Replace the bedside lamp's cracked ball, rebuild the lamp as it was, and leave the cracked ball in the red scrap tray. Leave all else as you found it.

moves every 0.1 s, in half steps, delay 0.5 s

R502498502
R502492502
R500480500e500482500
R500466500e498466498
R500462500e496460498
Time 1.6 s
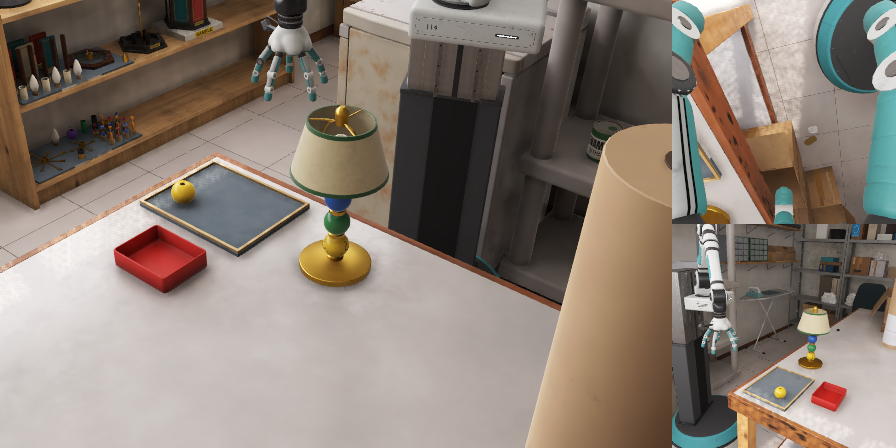C534 R480710708500600500597500475159t500410647i585472647m553573647r447573647l415472647e539567730

R502470502e498470500
R502484502e500484500
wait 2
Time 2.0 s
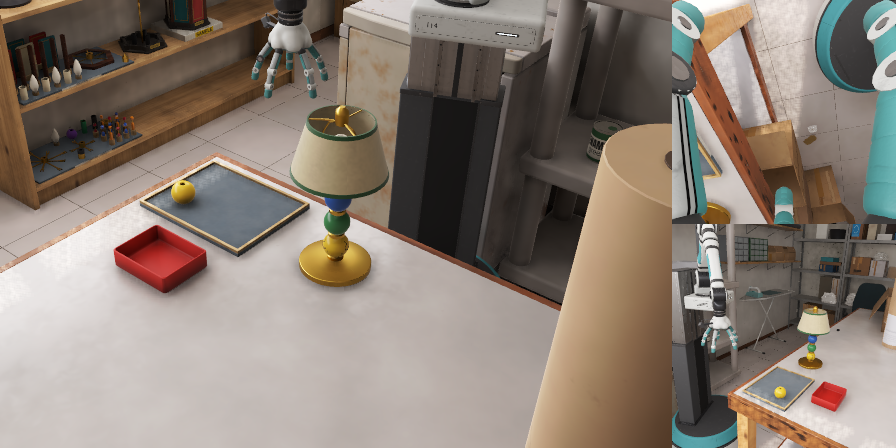C534 R480706708500600500597500475159t500410647i585472647m553573647r447573647l415472647e540563730

R515484492500504500500t500501500i499501500m499499500r501499500l501501500
R530468481500508500500t500505500i495502500m497496500r503496500l505502500
R551458466500512500500t500508500i493502500m495494500r505494500l507502500
R569454454500516500500t500510500i491503500m495492500r505492500l509503500
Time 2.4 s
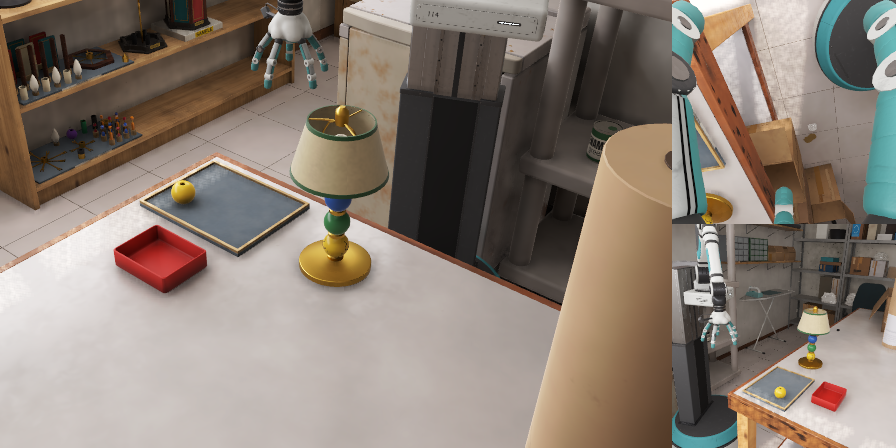C534 R480702708500600500597500475159t500410647i585472647m553573647r447573647l415472647e539559730

R578454445500518500500t500510500i491503500m494492500r506492500l509503500
R580456443500520500500t500507500i490503500m494492500r506492500l510503500
R582458442500520498500t500506500i490503500m494492500r506492500l510503500
R582460442498518498500t500505500i490503500m494491500r506491500l510503500
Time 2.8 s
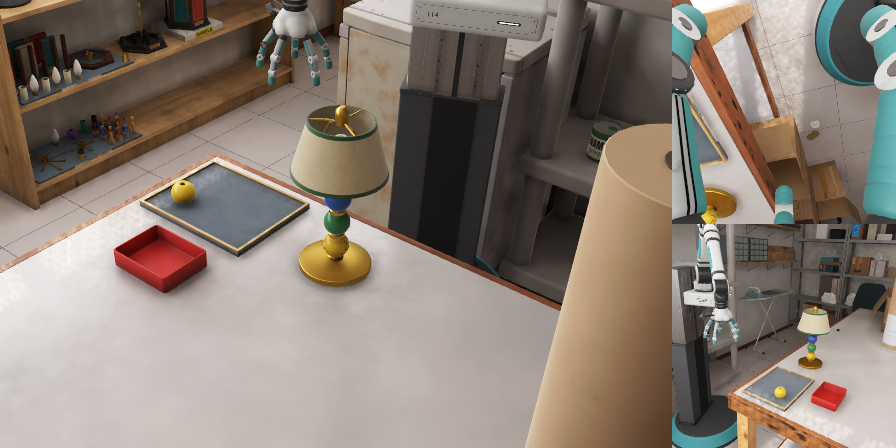C534 R486696704500600500595500469153t500415647i580474647m549568647r451568647l420474647e546555729

R580462443498518498500t500506500i490503500m494491500r506491500l510503500
R582464442500520498500t500507500i490503500m494491500r506491500l510503500
R582464440500520498500t500508500i490503500m494491500r506491500l510503500
R582464440500518498500t500508500i489504500m493491500r507491500l511504500
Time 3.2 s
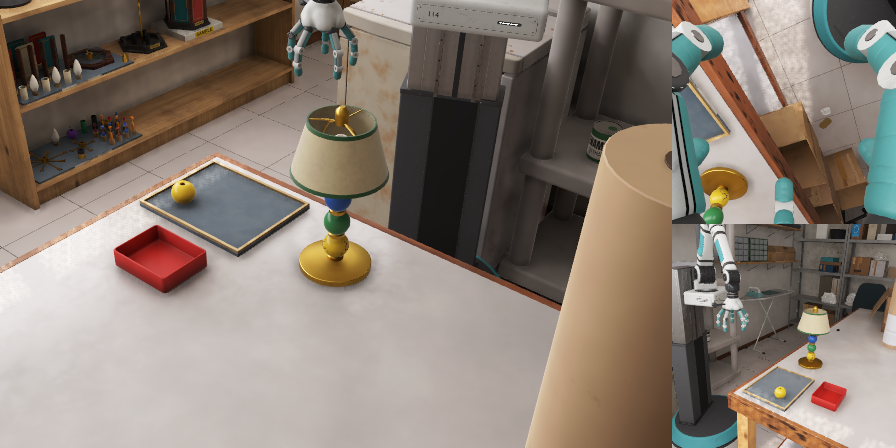C534 R504687691500600501590501456129t500426647i568478647m542558647r458558647l432478647e561549730

R582464440498518498500t500508500i489504500m493491500r507491500l511504500
R582464440498520498500t500508500i489504500m493491500r507491500l511504500
R582464440500520498500t500508500i489503500m493491500r507491500l511503500
R582464440500518498500t500509500i489503500m493490500r507491500l511503500
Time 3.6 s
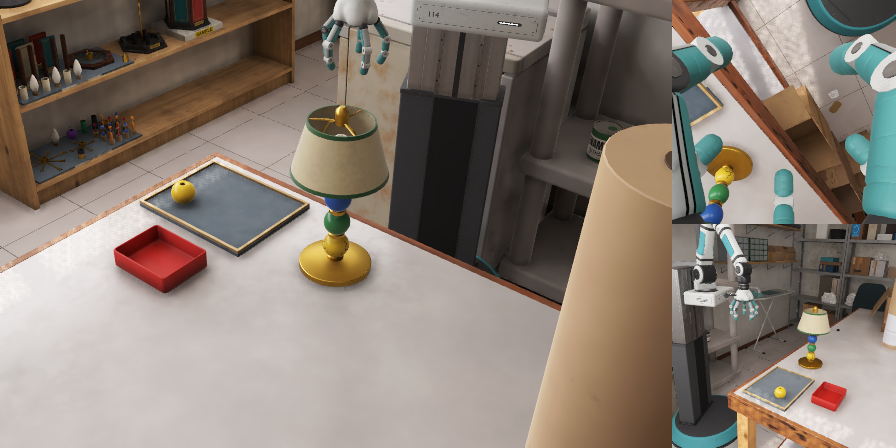C534 R522679678499600500582501443106t500435647i556482647m535547647r465547647l444482647e572546732

R582466440500518498500t500510500i489504500m493490500r507490500l511504500
R582466440498520498500t500511500i489504500m493491500r507490500l511504500
R582466438498520498500t500511499i494502499m496495499r504495499l506502499
R582468438500518498500t500511499i495501499m497496499r503496499l505501499
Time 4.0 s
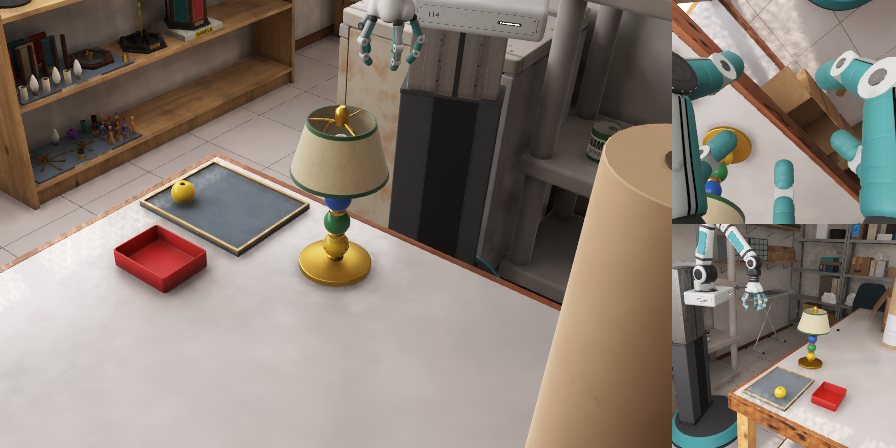C534 R540671665499600500573501431081t500445647i543486647m527537647r473537647l457486647e579545734

R580468441500518498500t500511500
R580468441500520498500t500504498i491503497m495493497r505492497l509503497
R582468440500520498500t500518491i472509485m483477485r517477485l528509485
R582468440498518498500t500502501i501500501m501501501r499501501l499500501
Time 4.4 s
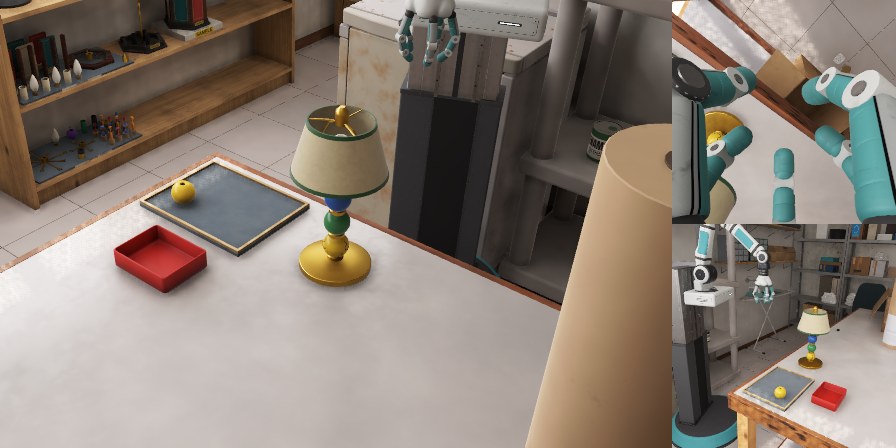C534 R559663651499600500562500421055t500459647i531490647m519526647r481526647l469490647e582545733

R578470445498518498500t500505499i496502498m497496498r503497498l504502498
R571472450500516498500t500494504i515495507m509512507r491513507l485495507
R554480462500512498500m506508504
R536488476498508498500
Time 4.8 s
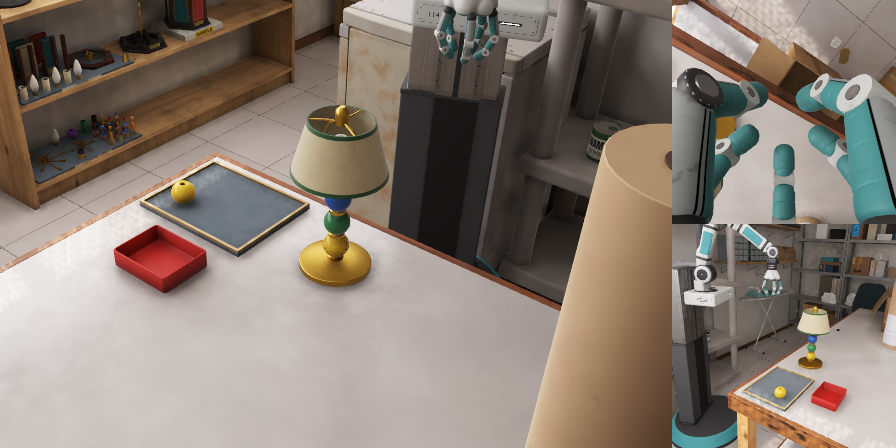C534 R577657638499600501549501413030t500471643i519494642m512516642r488516642l481494642e584546727

R515492490498504498500l496499501
R502496500
R496498502500500500500
hold
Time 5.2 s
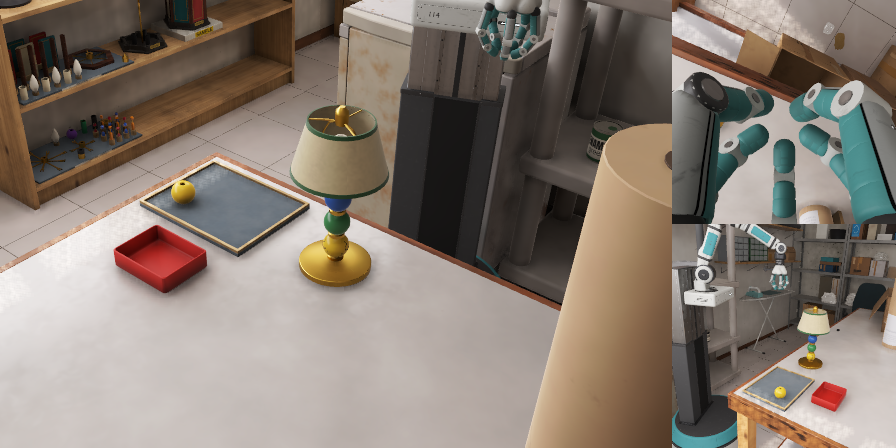C534 R593651626500600501539501408038t500472646i525492645m515521645r485521645l475492645e587548719

hold
B504500496
B511499490
B519498483
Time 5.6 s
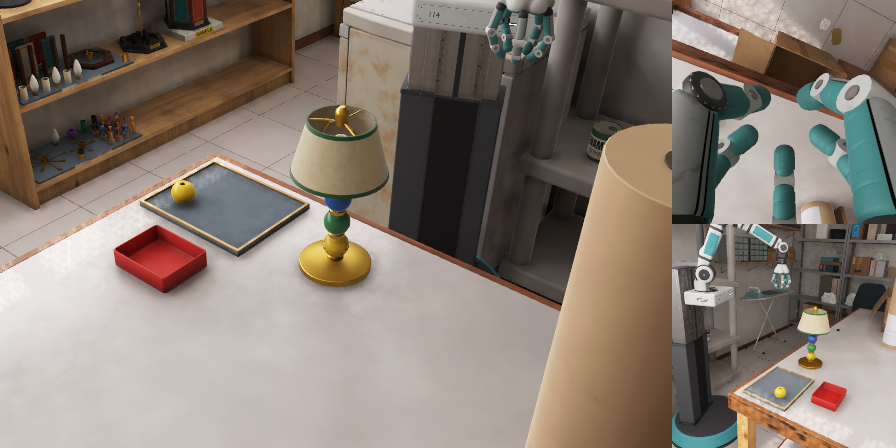C534 R595651624500600500537500407044t500470646i528491647m517524647r483524647l472491646e588549718

B527497477
R496500496 B534496472
B539495467
B543494462
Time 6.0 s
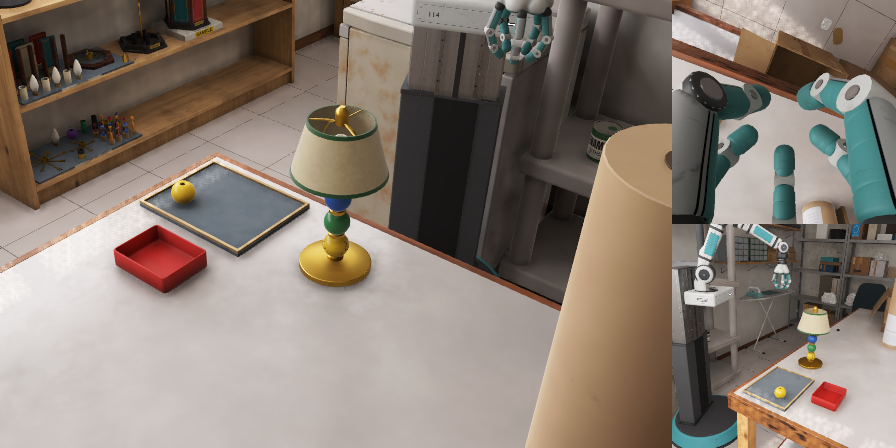C534 R593650623500600500536500407044t500470646i528491647m517524647r483524647l472491646e587549716

B545494459
B547494458
B548493458
B548493458
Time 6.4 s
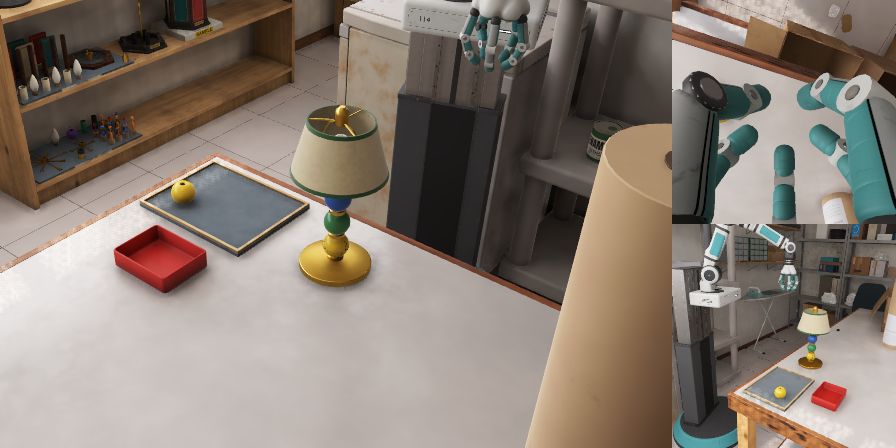C534 R576650610500600500528500404044t500470646i528491647m517524647r483524647l472491646e578549704

B545494460
B542495463
B537495467
B532496472
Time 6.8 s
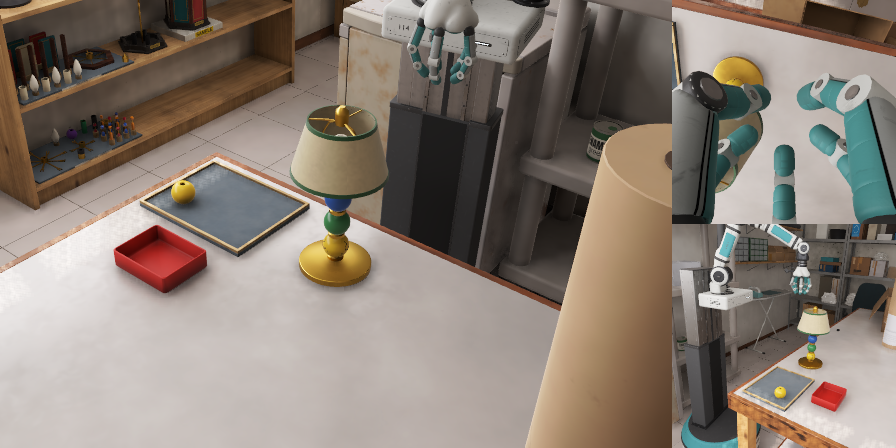C534 R548650593500600500515500401044t500470646i528491647m517524647r483524647l472491646e562549687

B525497478
B518498484
B510499491
hold
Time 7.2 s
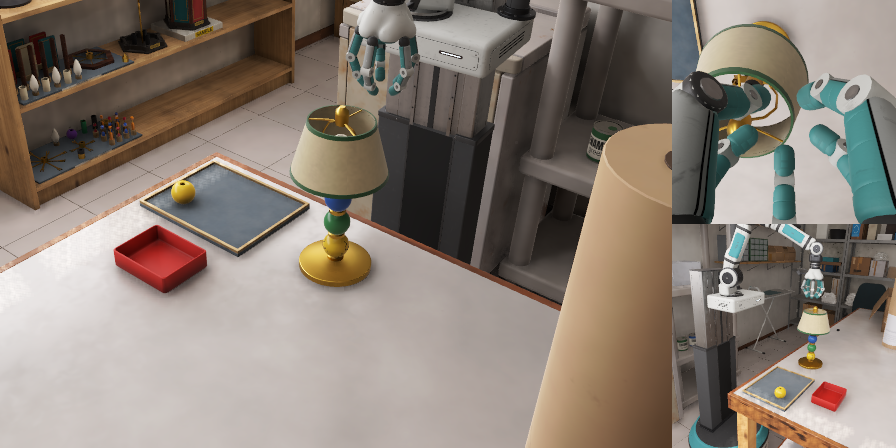C534 R521651582500600500504500400044t500470646i528491647m517524647r483524647l471491646e546548673

hold
hold
hold
hold
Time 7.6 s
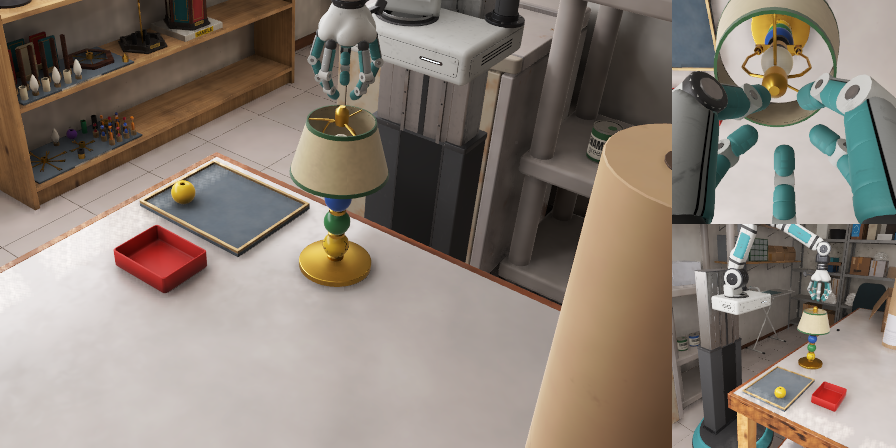C534 R509651578500600500498500400044t500470646i528491647m517524647r483524647l471491646e538548668

hold
hold
hold
R502508518
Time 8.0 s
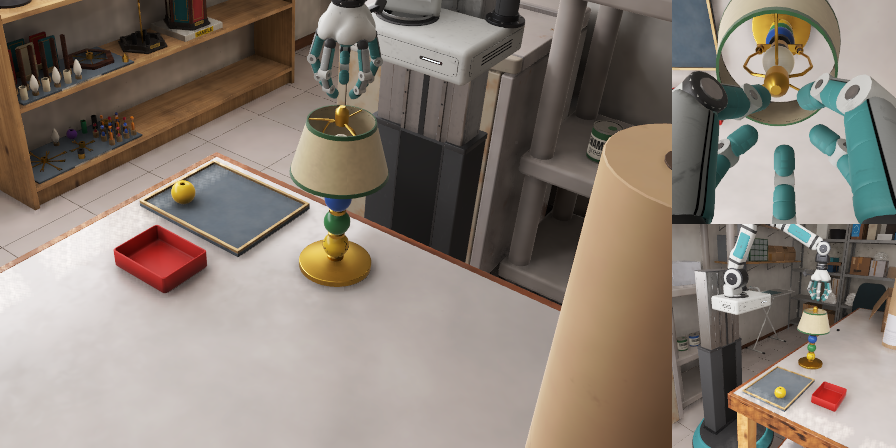C534 R509650578500600500499500400044t500470646i528491647m517524647r483524647l471491646e538549667

R503520528500502500500
R500538522
R499554510
R500552504
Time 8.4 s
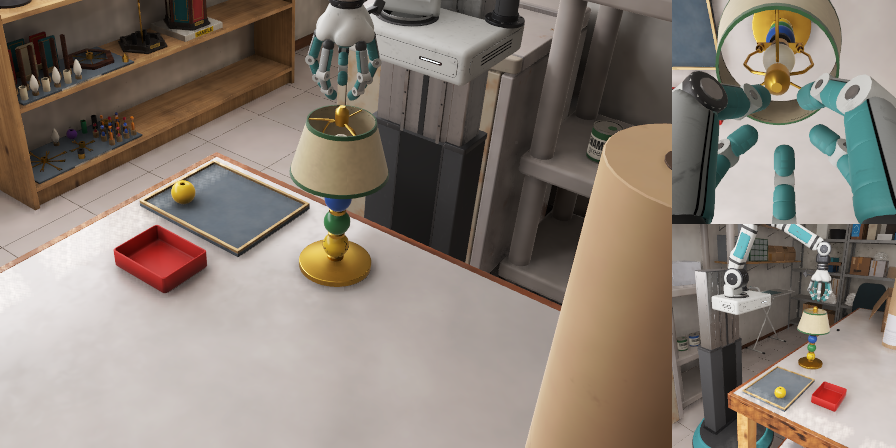C534 R509651578500600500498500400044t500470646i528491647m517524647r483524647l471491646e538549667

R500538504t500501500i498501500m499498500r501498500l501500500
R498522504t500504500i495502500m497496500r503496500l505501500
R498508504t500508500i492503500m495493500r505493500l508503500
Rt500510500i490503500m494491500r506491500l510503500
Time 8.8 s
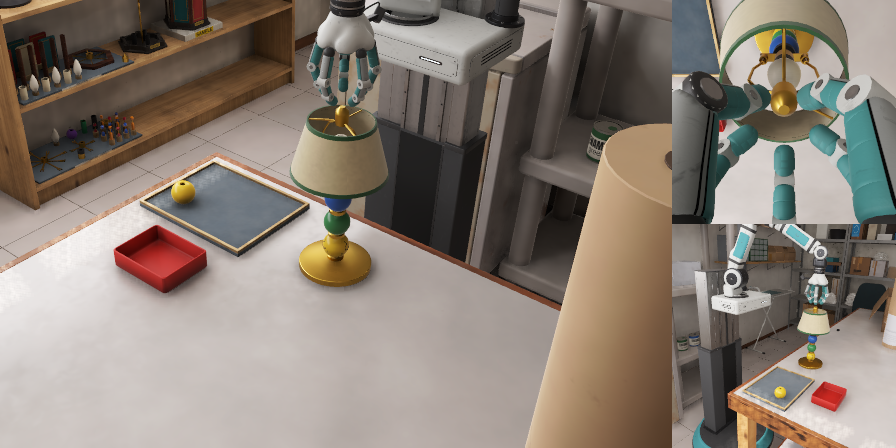C534 R509659581500600500498500400044t500470646i528491647m517524647r483524647l471491646e538549667

Rt500511500i490503500m494491500r506491500l511504500
R500498504t500504501i494502500m496495500r503495500l505502500
Rt500501500i498501499m498498499r501498499
R500498504t500513492i481506488m488483488r512484488l518506489
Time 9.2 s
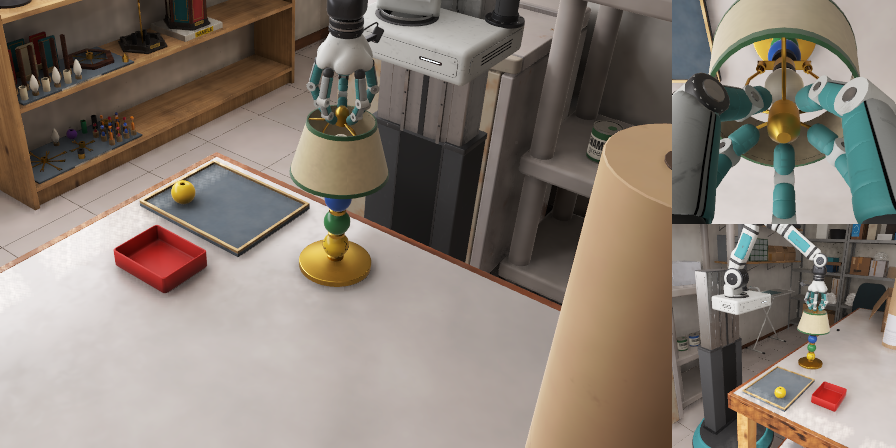C534 R509665581500600500498500400035t500474646i524492647m515520647r485521647l475492647e537550664

R498486504t500525483i466511473m479471473r521471473l533511474
R498472504t500532475i458514460m474464459r527464460l542513460
R500466504i459513462m474465460r526465461l540513462
R500474504t500530477m474465461
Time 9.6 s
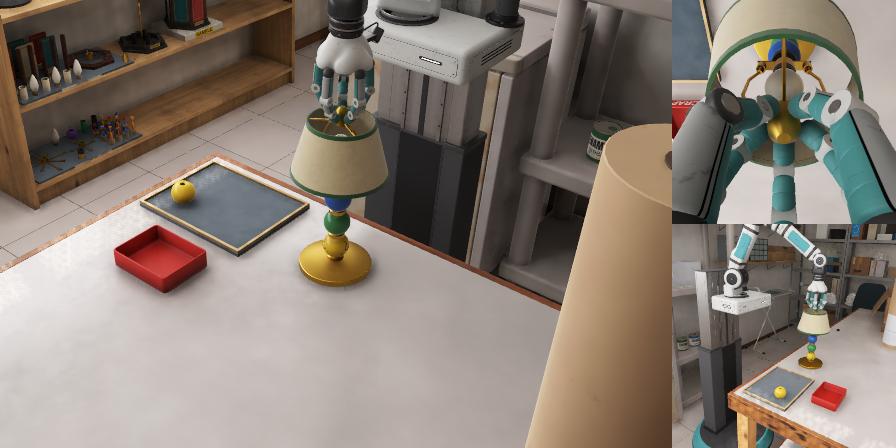C534 R510665581500600500498500400023t500481648i518494648m511516648r488516648l481494648e537550664

R500482502i460513463
Rt500529478l540512464
hold
R498498504
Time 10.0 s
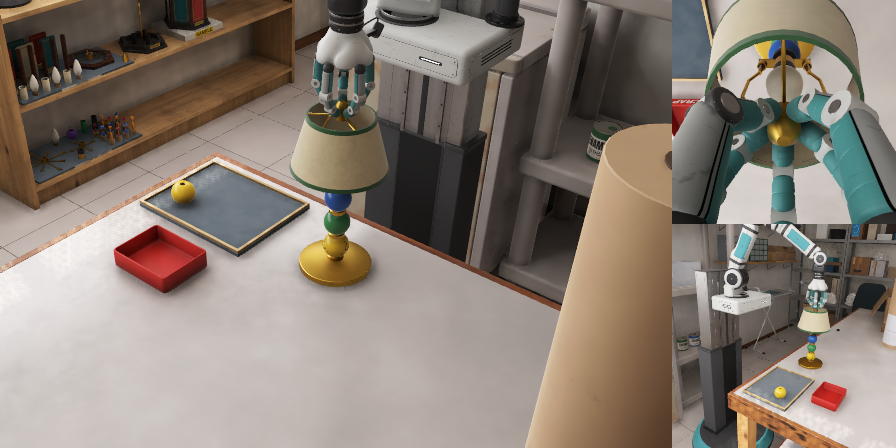C534 R510661581500600500498500400019t500484645i516495646m511514647r489514646l484495646e538549666

hold
hold
R499496506
hold
